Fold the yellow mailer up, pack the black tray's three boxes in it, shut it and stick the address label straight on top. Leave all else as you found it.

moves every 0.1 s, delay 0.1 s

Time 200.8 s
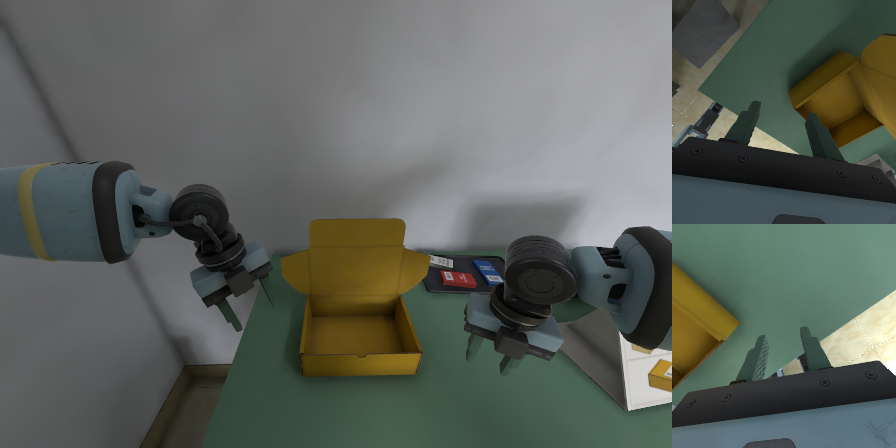C528 R569603302500600501586500449042e630536251 L460585318524597501573481566060e382521277

R533498458499519500500 Le500500500
R533497458499519500503 L501500501500500501500
R532497458499519500500 L500500500
R532497457499519500503
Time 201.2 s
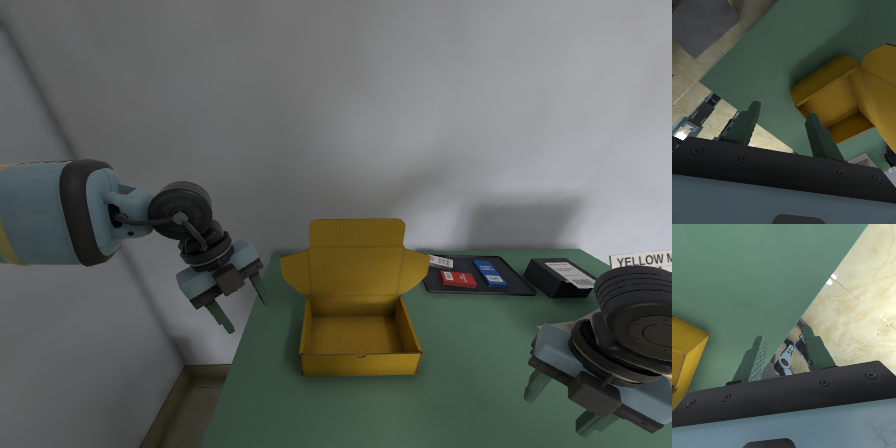C528 R583602284500600501569500427048e640541228 L460585318524597501572482567060e382521277

R532498457500519500500
R532497458500518500503
R532497458499518500500
R532497458499519500503
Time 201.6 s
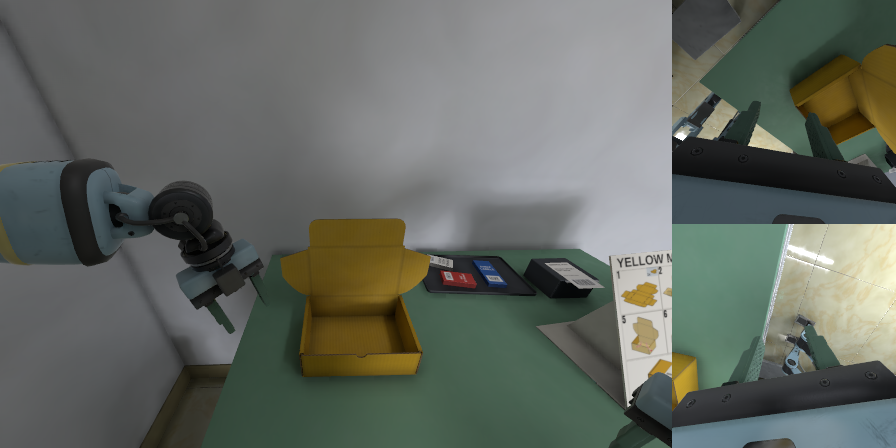C528 R597600266500600501546501411054e644553201 L460585318524597501572482567060e382521277

R532498458499519500500
R532498458499518500503e483524439
R533497457499518500500e478511439
R531497459499518500500e476499443
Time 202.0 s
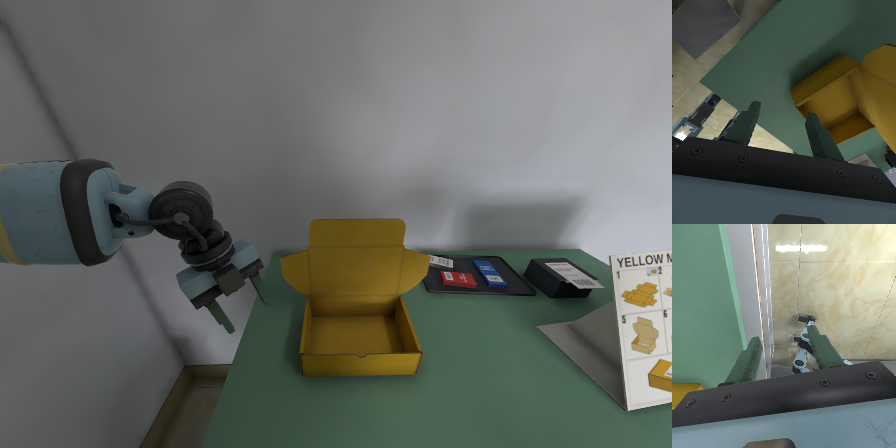C528 R611599247499600501519501402060e636563173 L460585318524597501572482567060e382521277

R519497475499511499500
R507499492
hold
R501500501
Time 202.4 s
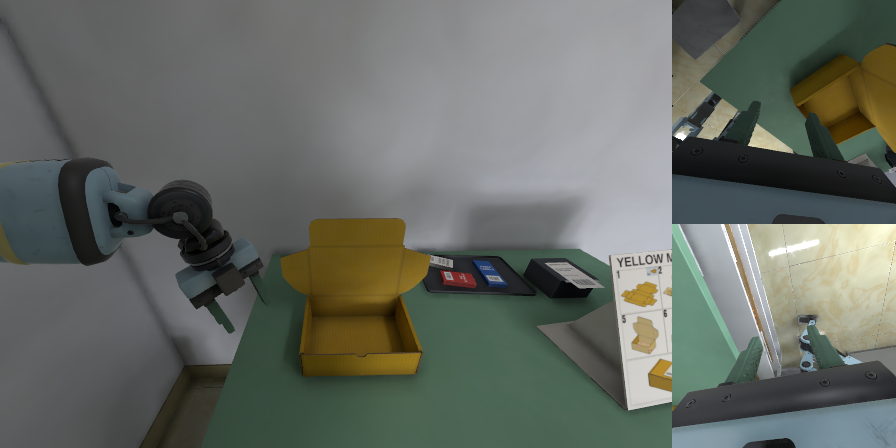C528 R617598238500600500506500400060e632562165 L460584318524597501572482567060e382521277

hold
hold
L500500499
R501500499 L499499499
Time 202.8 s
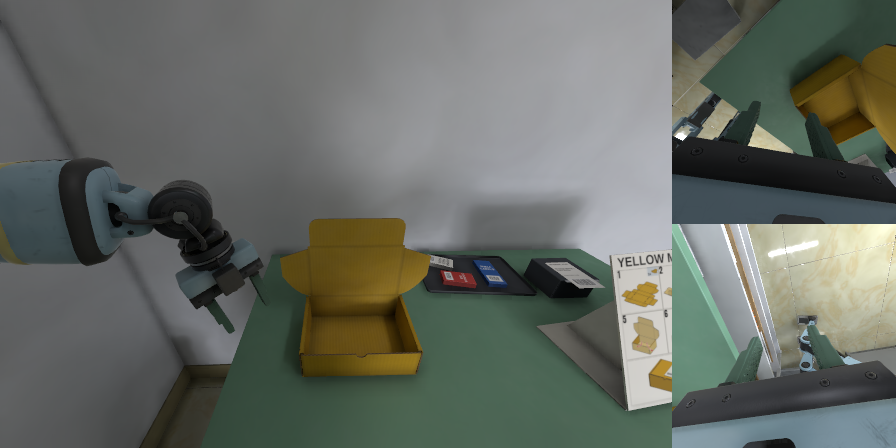C528 R617598239500600500506500400060e632562165 L460584318524597501572482567060e382521277

L499499499
R500500499
hold
hold
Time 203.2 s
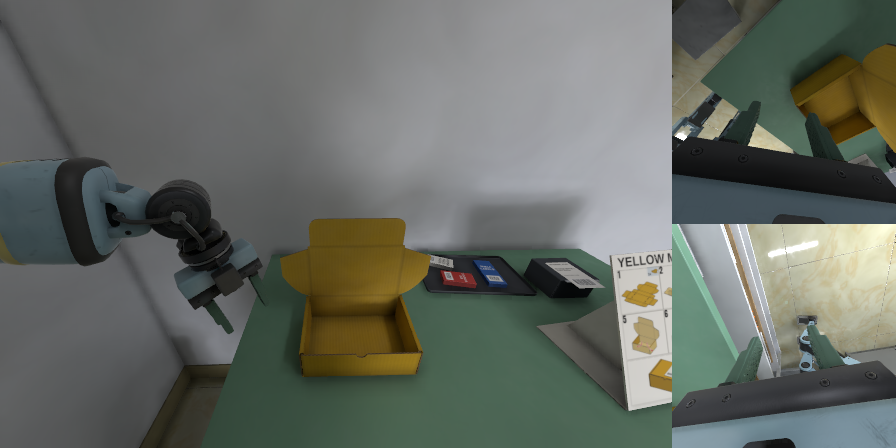C528 R618598238500600500506500400060e632562165 L460584317524597501572482567060e382521276

R500498500e500489497 L500498500e498506502
R500490502502500500500e499459491 L500490500e494514503
R501480504504500500500e498435489 L500481500501500500500e493517504
R500473502e497425492 L500474499502500500500e496512502
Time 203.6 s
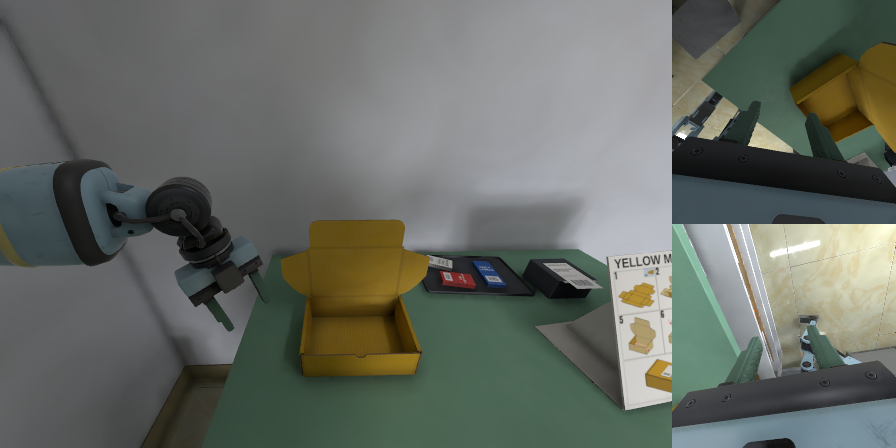C528 R618597241500600503506503400060e632550164 L460583319524597501572481567060e380529279

R500474498500500499500e497427496 L500471500e499505500
R500480497e499439500 L500477500e502501499
R500481498e500448502 L501480500e504499498
R501481499499500501500e501451504 L501482500e505500497
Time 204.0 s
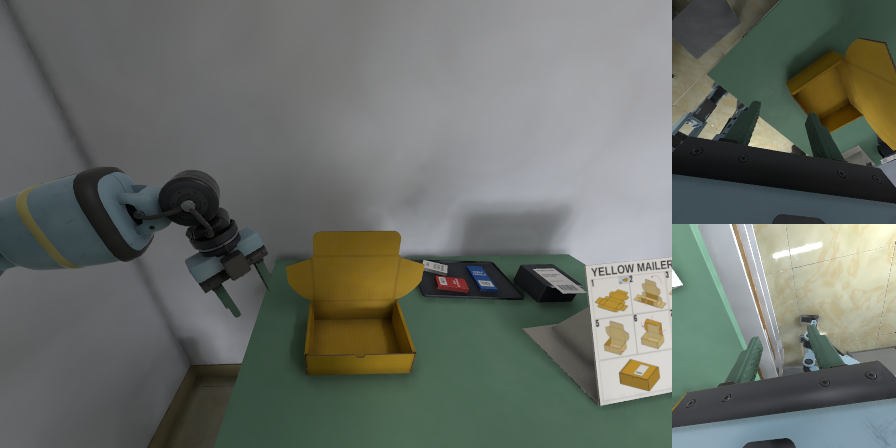C528 R619598248501600503506503400060e632535171 L461583327524597503572480567060e382541287

R500487499e504457508 L500490500499500500500e506503496
R500496500498500500500e504467511 L500501501498500500500e507510497
R500501500e502481508 L500505501e504511500
hold
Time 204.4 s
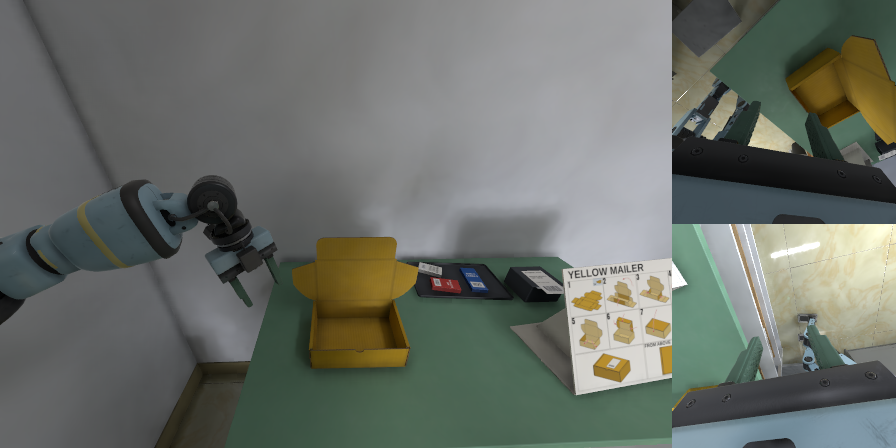C528 R619603256500600500506500400060e634528182 L462589335524597501572482567060e385552293

R500499500500500500500 L501499500500500500500
hold
hold
B500499503
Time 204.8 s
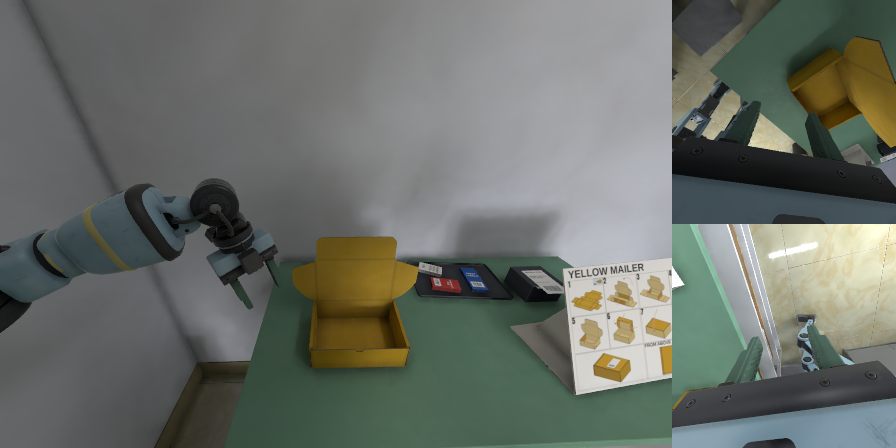C528 R619602255500600500506500400060e634527182 L462589335524597501572482567060e385552294

B499497510
B497494519
B496492527
B496489535
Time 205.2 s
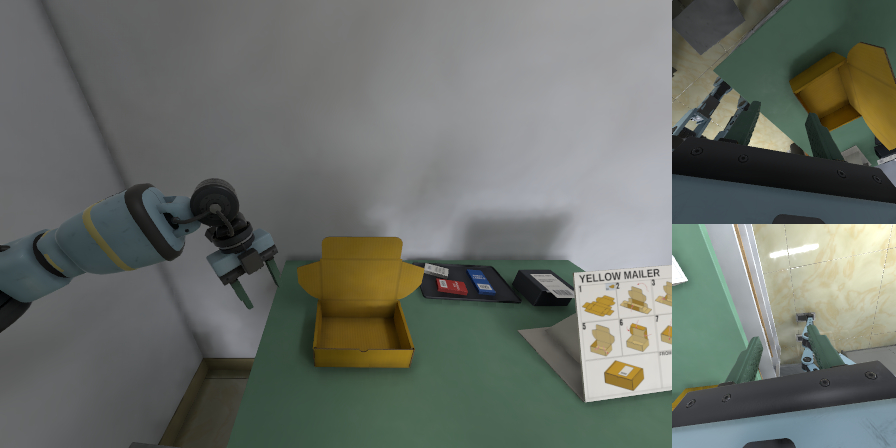C528 R619602255500600500506500400060e634527182 L462589334524597501572482567060e385552293

B495486542
B494484550
B493482556
L500499499 B492480562
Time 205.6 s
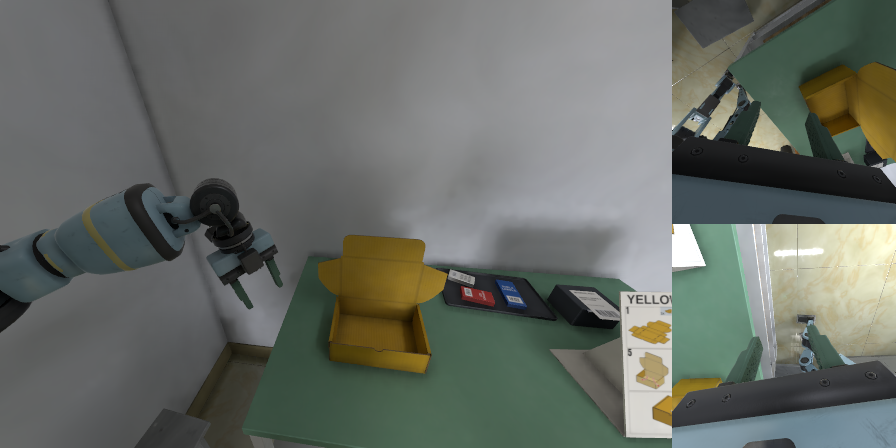C528 R619602255500600500506500400060e634527182 L462589334524597501572482567060e385552293

B492478568
B492477573
B491476576
B491475579
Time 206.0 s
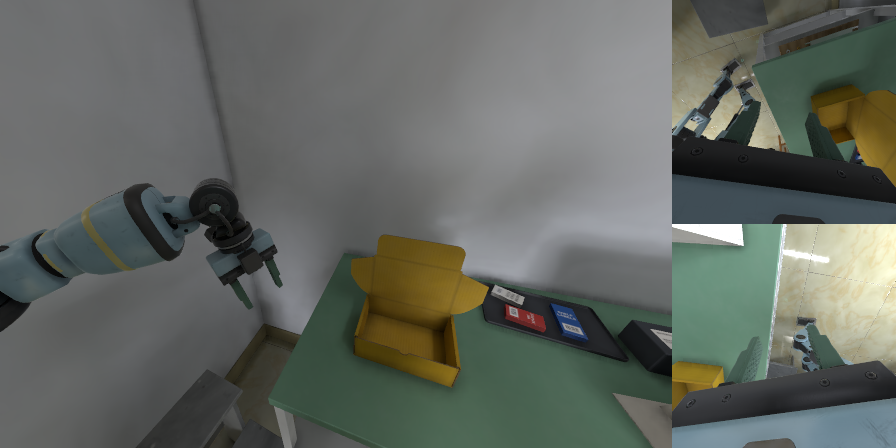C528 R619602255500600500506500400060e634527182 L462589334524597501572482567060e385552293

B491474581
B491473582
B490473582
B491474582
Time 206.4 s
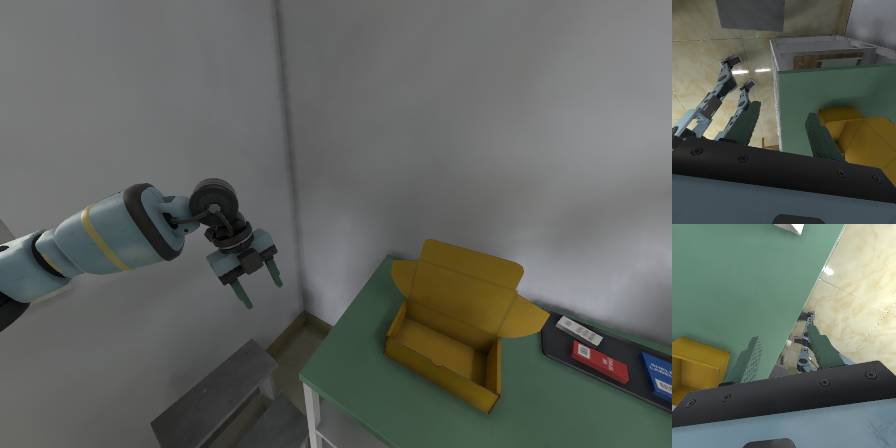C528 R619602255500600500506500400060e634527182 L462588334524597501572482567060e385552293

B491474581
B491475578
B491476575
B492477571
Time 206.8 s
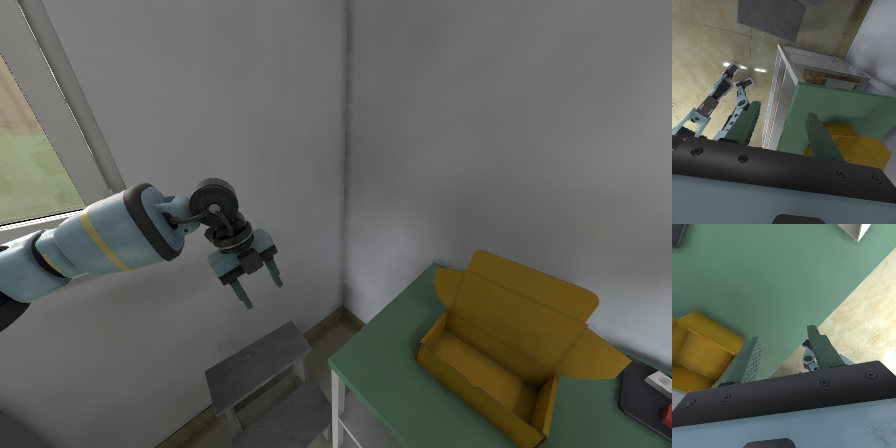C528 R619602255500600500506500400060e632527179 L462588334524597501572482567060e386552297

B492478567
B493481560
B493483555
B494485549
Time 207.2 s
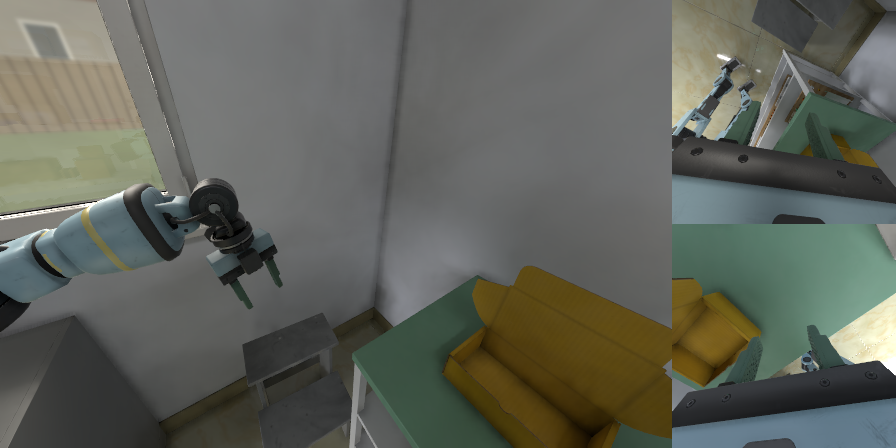C528 R619602255500600500506500400060e634527182 L462588334524597501572482567060e385552293

B495487541
B496489533
B497492525
B498495517
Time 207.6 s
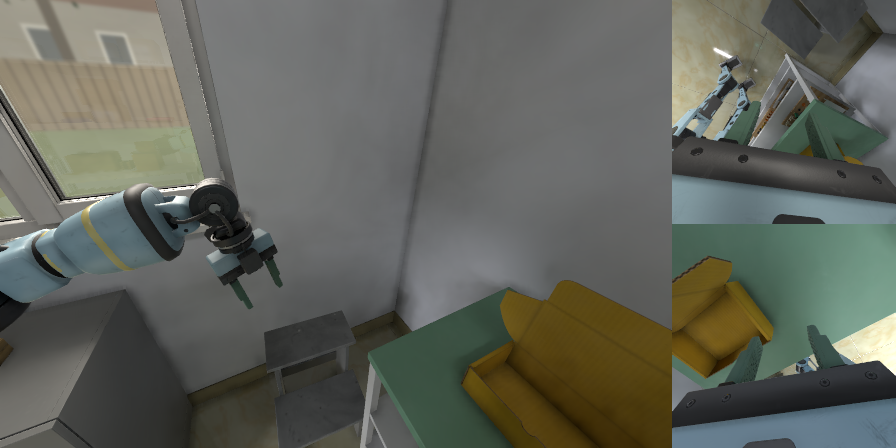C528 R619602255500600500506500400060e634527182 L462588334524597501572482567060e385552293

B499497509
hold
hold
hold
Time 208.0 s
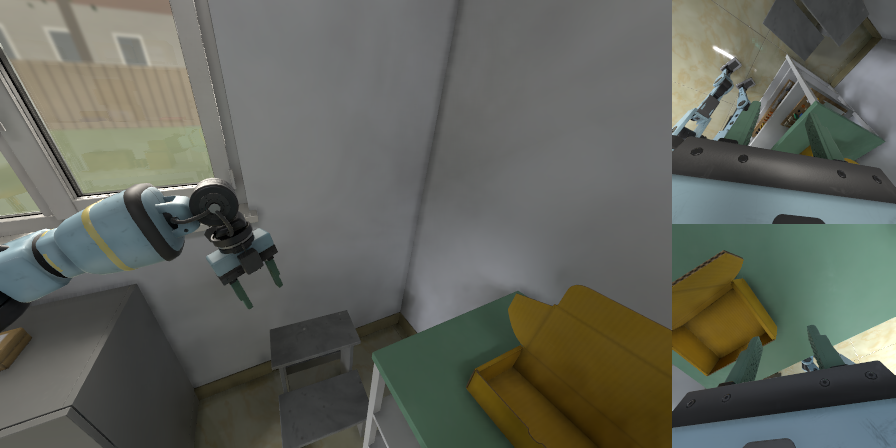C528 R619602255500600500506500400060e634527182 L462588334524597501572482567060e385552293

hold
R520506490501500498540
R539513480501499496540
R547515474501499496540
R547514474501498496527
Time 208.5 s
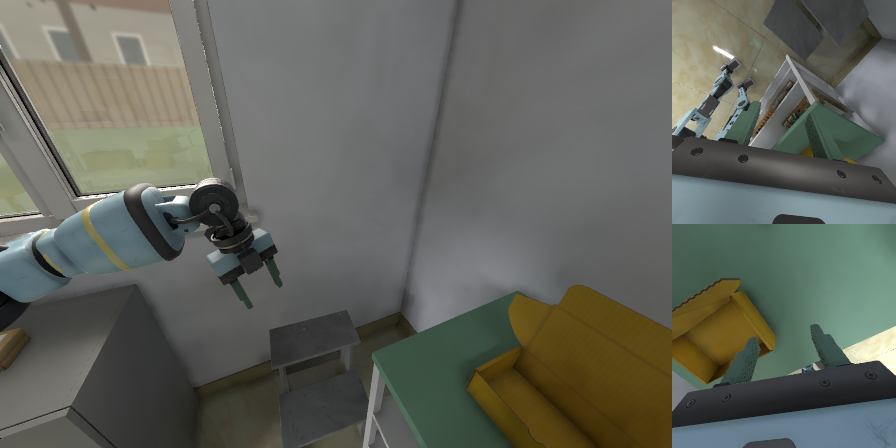C528 R630606250503600501507501400082e630524176 L462588334524597501572482567060e385552293

R547514475501498496500e490498484
R546514476501498496500e493502488
R545514476501498496500e496502492
R546514475500498496500e498503495
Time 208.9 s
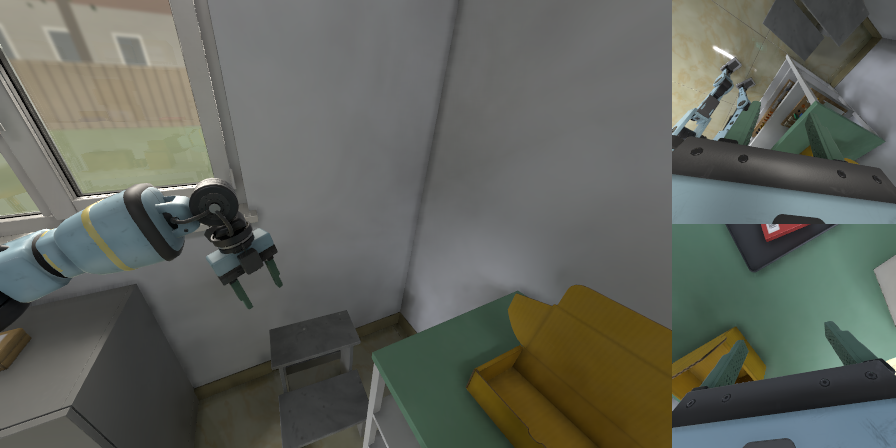C528 R650612239509600503510502401102e626523170 L462588334524597501572482567060e385552293

R547514474500498496500e500506497
R546514475499498496500e502508499
R546513476499498496500
R546513476500498496500
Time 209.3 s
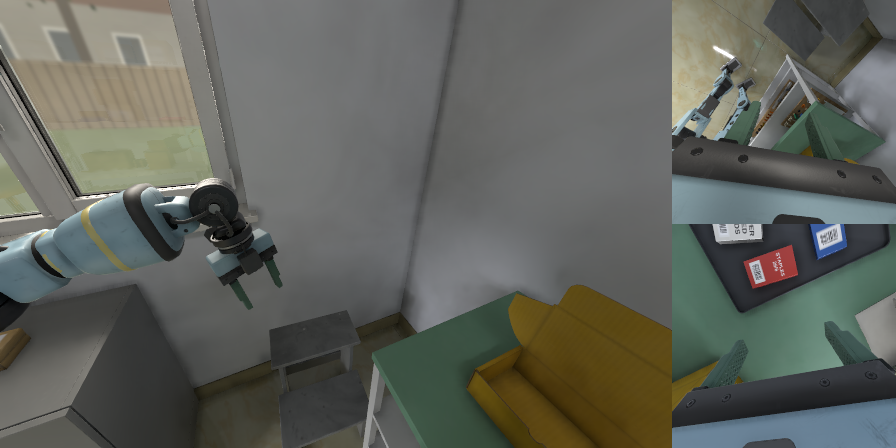C528 R671618228514599503514501401102e627527170 L462588334524597501572482567060e385552293

R546513476500497496500
R546514476500497496500
R546514476500497496500
R546513476500497496500
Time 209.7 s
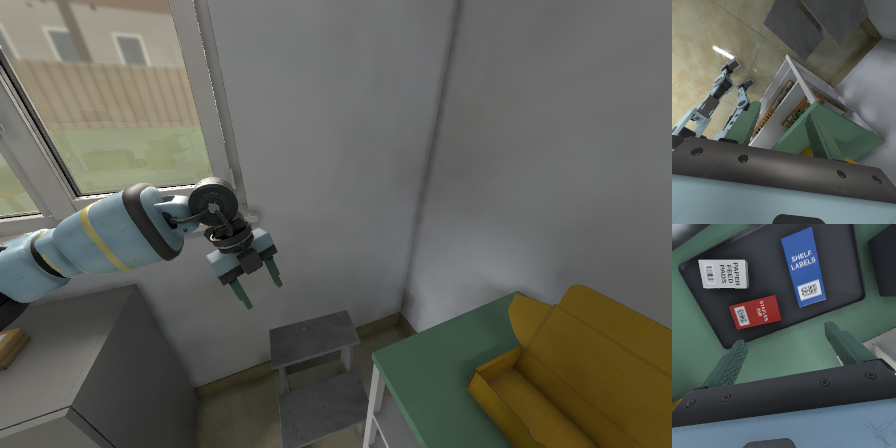C528 R691624218519598504518501402102e631533172 L462588334524597501572482567060e385552293

R545513477500496496500
R542512479500495497500
R526507487500497498500
R509502496
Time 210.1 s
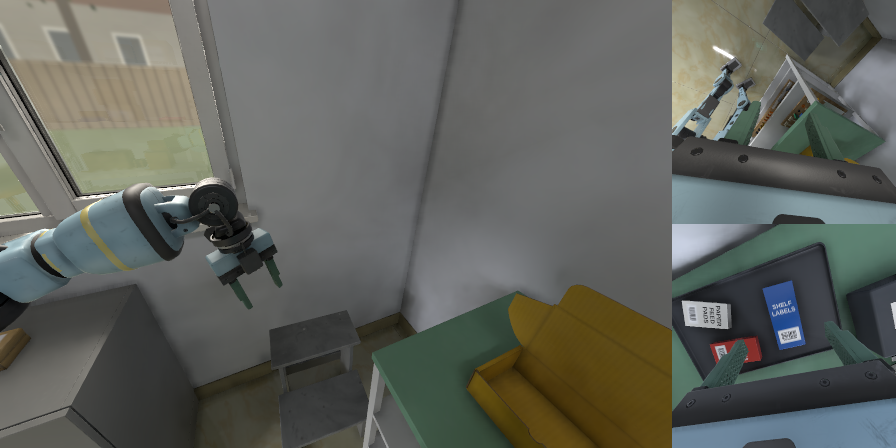C528 R710629208523597506524500403102e635542176 L462588334524597501572482567060e385552293

hold
hold
hold
hold
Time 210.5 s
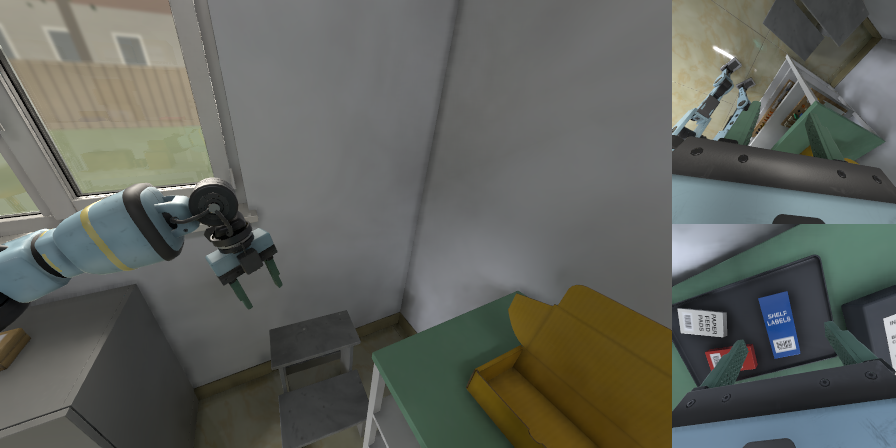C528 R710630208524597506524500403102e635542176 L462588334524597501572482567060e385552293

R500501500
hold
hold
R500500501
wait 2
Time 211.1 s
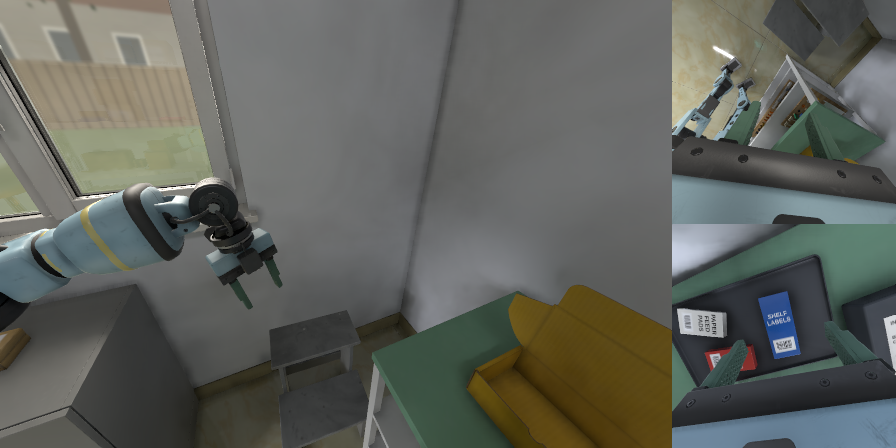C528 R710630208524597506524500403102e635542176 L462588334524597501572482567060e385552293

R500513502500500500487
R500526505500499500473
R501531507
R501529506500500500494
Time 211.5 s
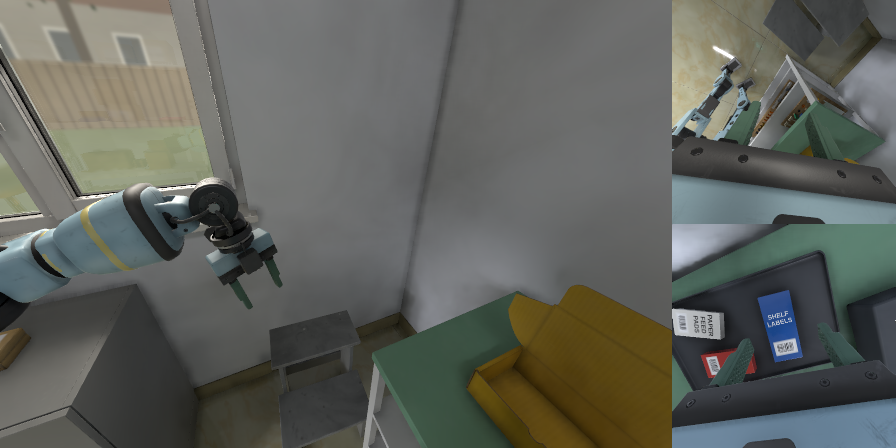C528 R710637209523597506525500403075e637546179 L462588334524597501572482567060e385552293

R500526504
R499523503
R499521501
R500519500
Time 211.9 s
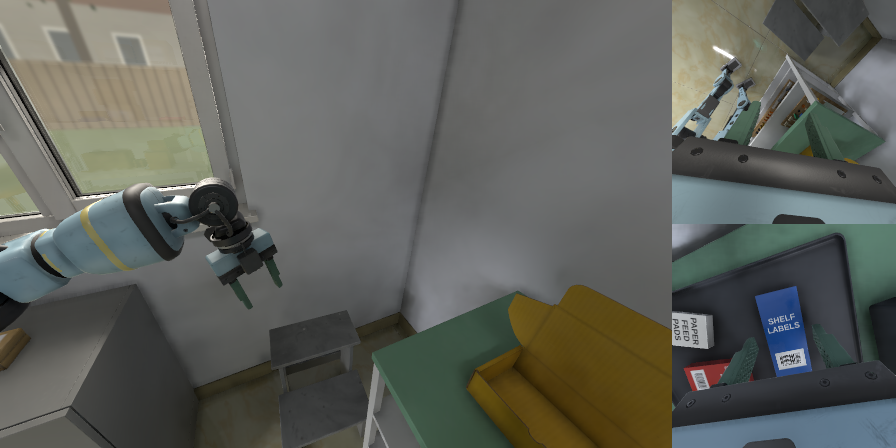C528 R710648211523597506524500403072e639551184 L462588334524597501572482567060e385552293

R501511500
hold
hold
R499500499500500500472
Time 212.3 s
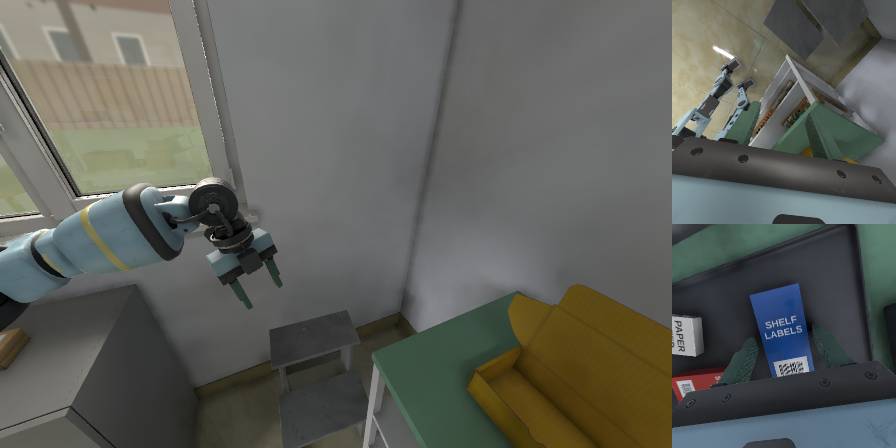C528 R710652211523597506524500403072e640552186 L462588334524597501572482567060e385552293

hold
R500500500
hold
hold
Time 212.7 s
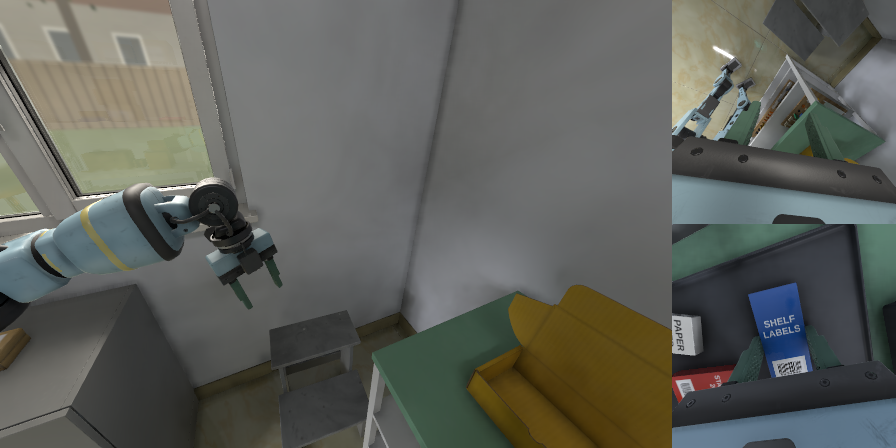C528 R710652211523597506524500403054e640552186 L462588334524597501572482567060e385552293

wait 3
R500498500
R500490500
R500480500
R500474499
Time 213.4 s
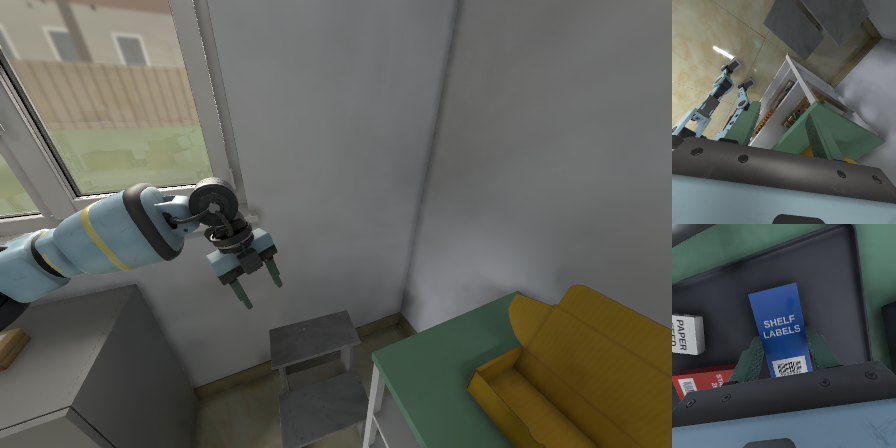C528 R710649211523597506524500403054e639550184 L462588334524597501572482567060e385552293

R496475501
R479484511499501501500e493485486
R461492521498503501500e493480489
R453495525498504502500
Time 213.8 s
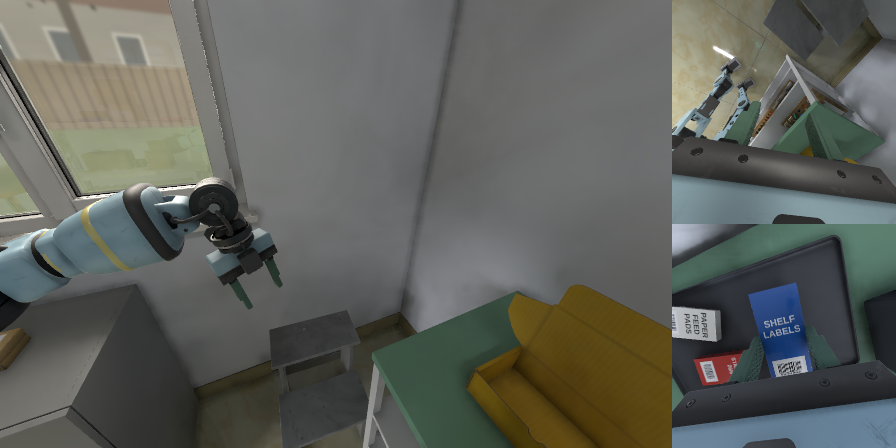C528 R704641214523597504523499403054e636543179 L462588334524597501572482567060e385552293

R451496524498503503500
R450495523498503503500
R449495522498502504500
R449493520498501505500
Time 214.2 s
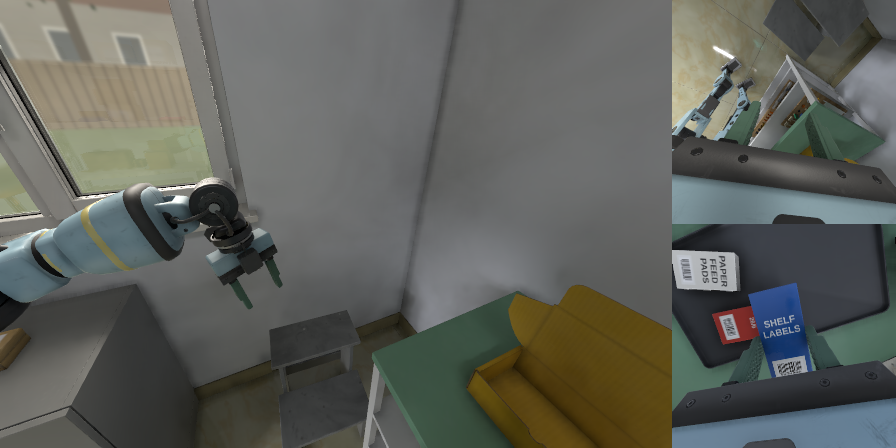C528 R682638224520598500519496402054e634535178 L462588334524597501572482567060e385552293

R449492520498501506500e497494497
R448490520499501506500e498497497
R449489521499500506500e499498499
R449489521499498506500e501499502
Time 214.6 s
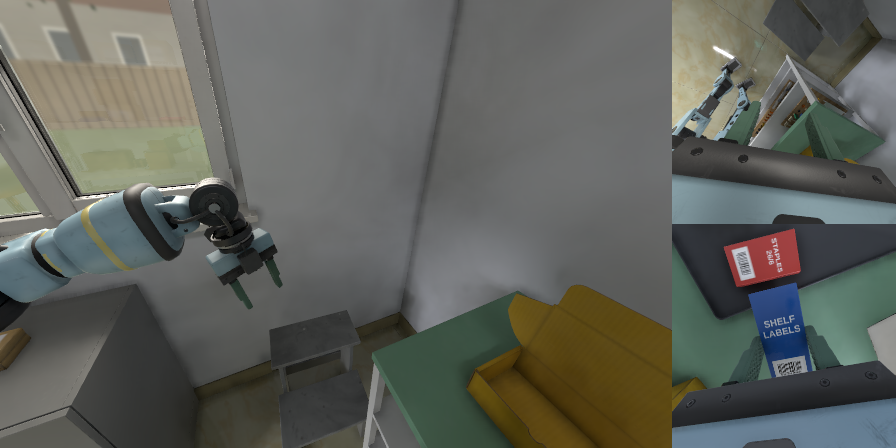C528 R660634233512599497518495402054e633532177 L462588334524597501572482567060e385552293

R450489523500497506500e502502504
R453488527501497505500
R455488531501497504500
R458488535501497503500
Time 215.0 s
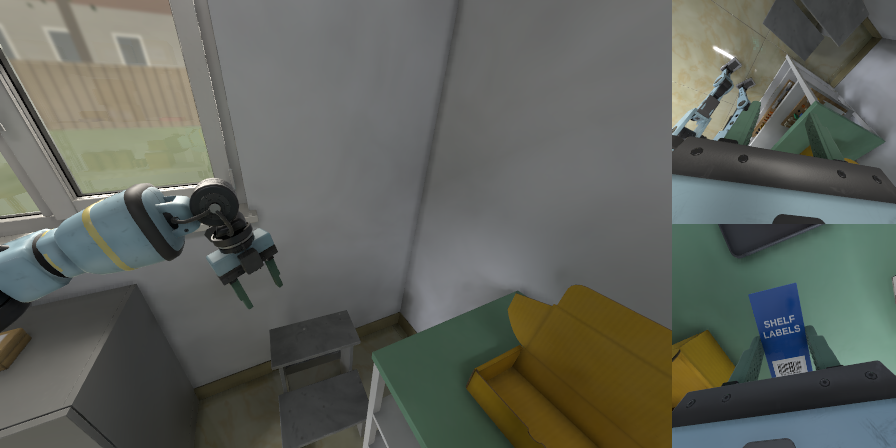C528 R639629243505600498523496403054e635534180 L462589334524597501572482567060e385552293

R462490539502496502500
R467493544503496500500
R471494547503497498500
R474496549503497496500
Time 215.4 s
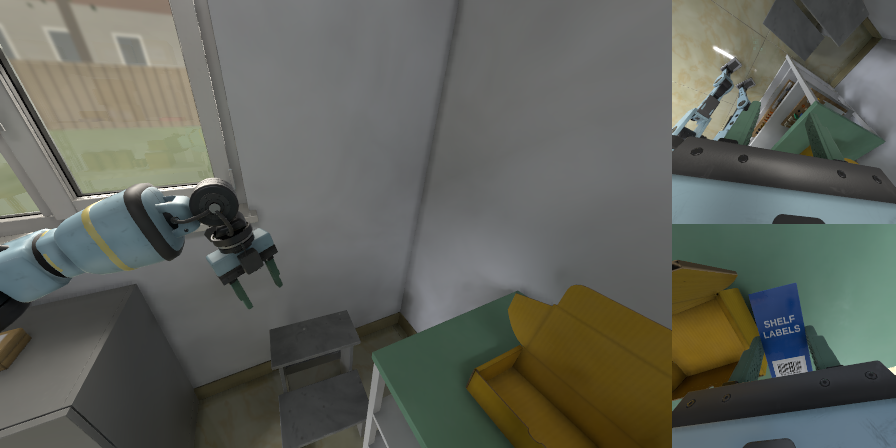C528 R623625261504600501528500404054e642543194 L462588334524597501572482567060e385552293

R477497551503497496500
R479499552503497495500
R481500552503497494500
R482502552503497493500
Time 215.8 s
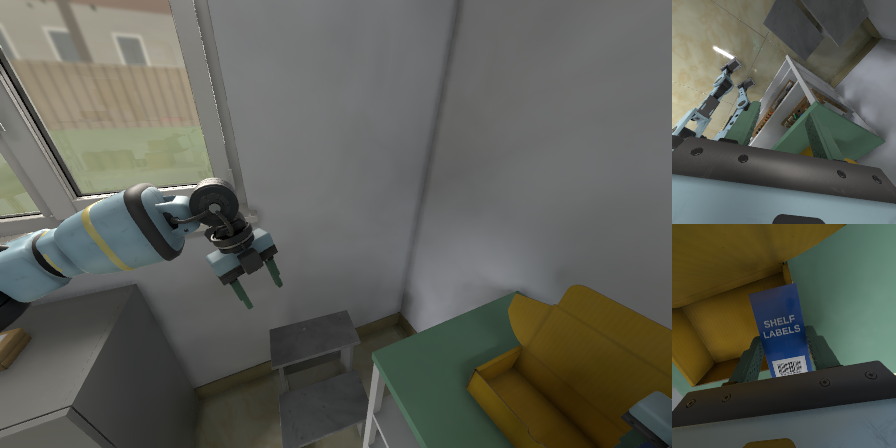C528 R613624283511599505532501405054e644558217 L462588334524597501572482567060e385552293

R483503553502496493500e491527556
R484505553502496493500
R486504549501496494500
R491504529500497496500
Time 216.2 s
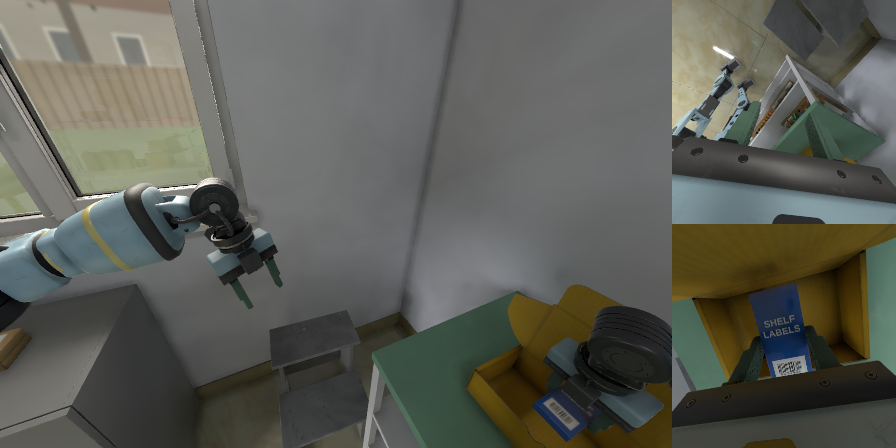C528 R606626306520598509537501407054e639569240 L462588335524597501572482567060e385552293

R497501510
hold
hold
hold
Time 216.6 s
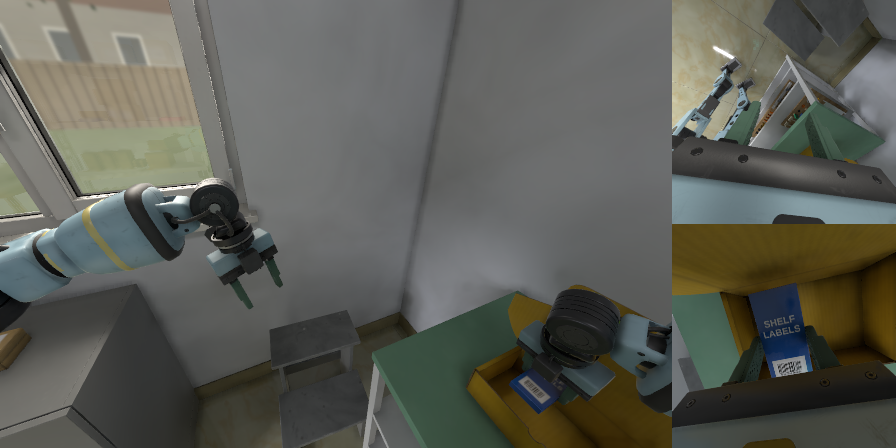C528 R605626311523597509539500408054e638570243 L462588335524597501572482567060e385552294

hold
R502522498
R504544497
R503551497
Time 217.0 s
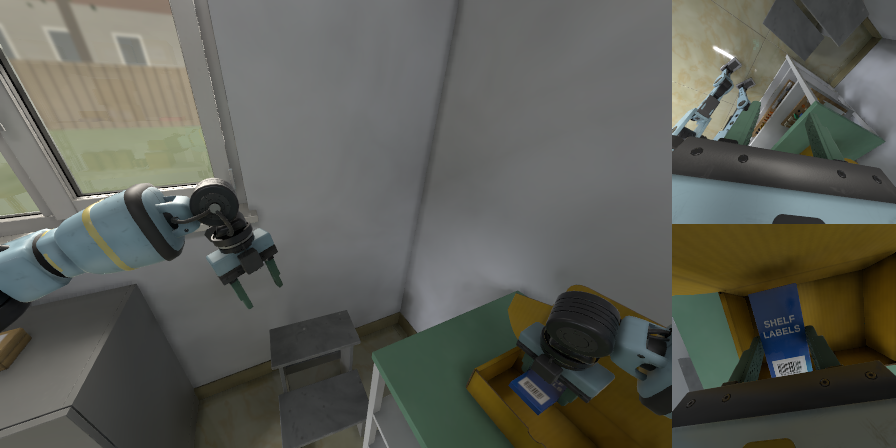C528 R605633310522597509539499408054e637573242 L462589335524597501572482567060e385552293

R501546499
R500536500
R500524500501500500511
R500512500
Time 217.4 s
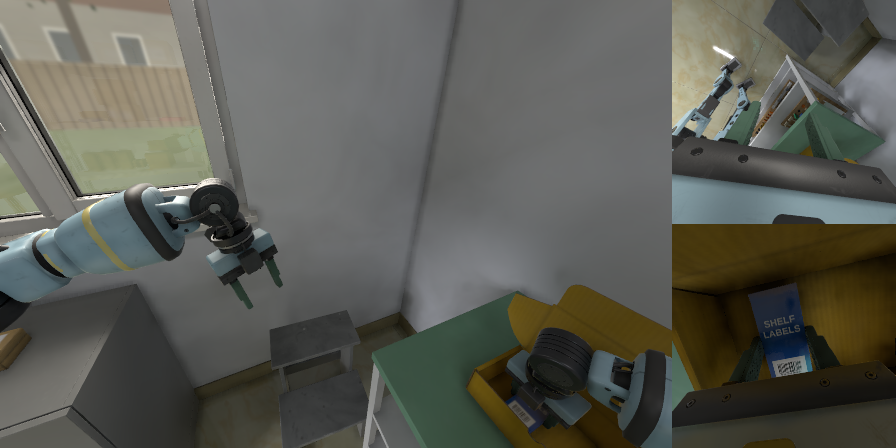C528 R606651310522597509539500408054e635579242 L462589334524597501572482567060e385552293

R500504499
hold
hold
hold
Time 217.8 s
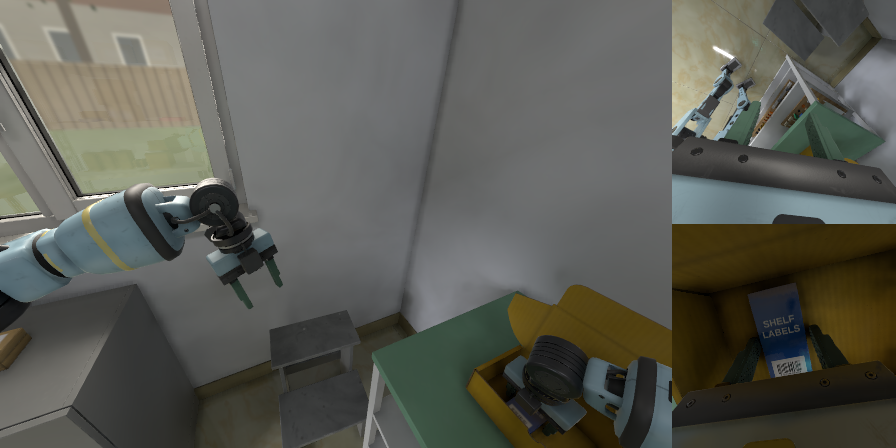C528 R606653310522597510539500408065e635580242 L462588335524597501572482567060e385552293

R500497500e501496502
R499483500e503490501
R498468500
R498460500
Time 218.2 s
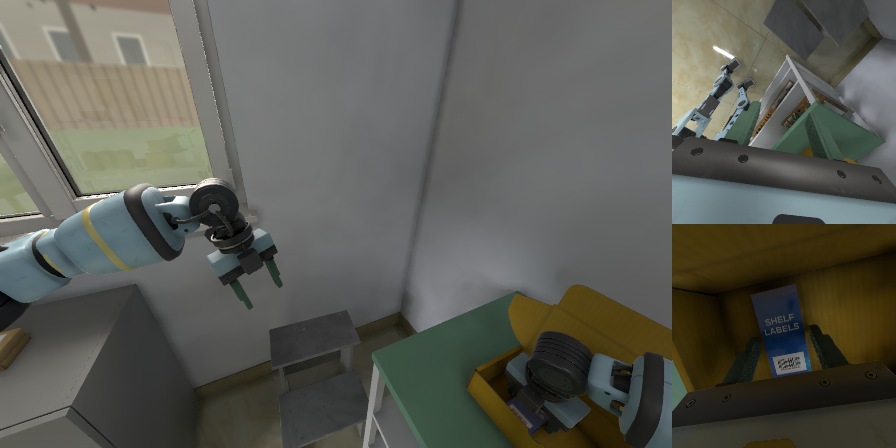C528 R605645310522597510539501408065e636576242 L462588334524597501572482567060e385552293

R499460499
R499461499
R500464496499499500524
R505477478497493500500
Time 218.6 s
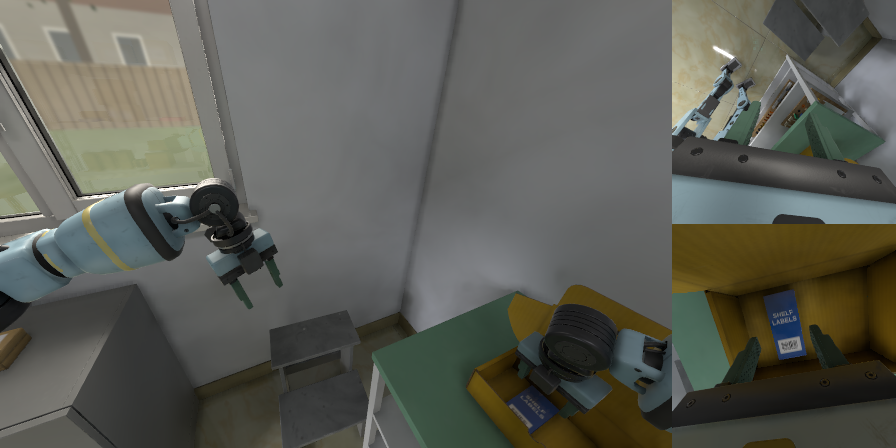C528 R605629309522597510539500408065e638571241 L462589334524597501572482567060e385552293

R511491458496487500525
R517498447495484500500
R519497447495484500500
R522496449495483499500
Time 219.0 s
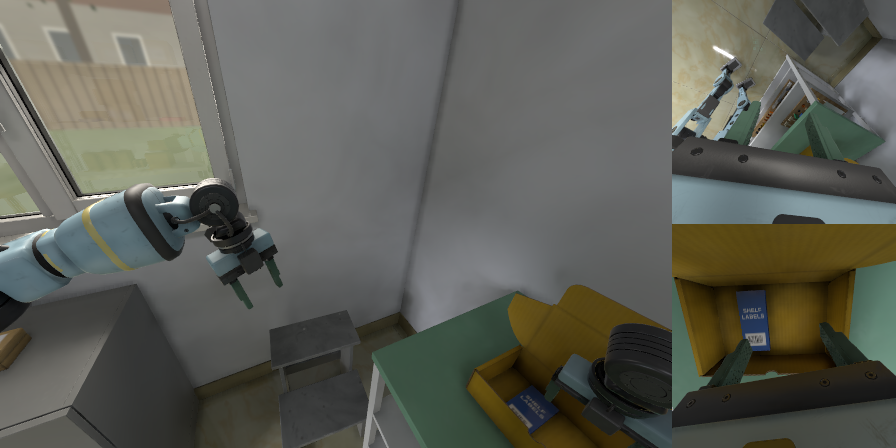C528 R611626289521597508558495419090e644561222 L462588335524597501572482567060e385552293

R524496451496483498500
R528496453496483498500
R531496455497483498500e490465444
R535497458497483499500
